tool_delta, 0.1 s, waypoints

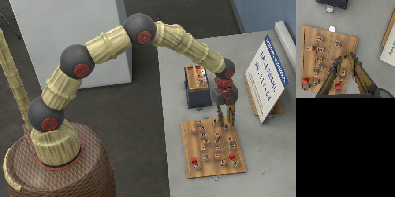R 159 1331 1376, 1 100 0, 96 -1 29, 26. Camera 1385, -8 64 76, 99 13 0

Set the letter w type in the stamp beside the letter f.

R500501495501500433500
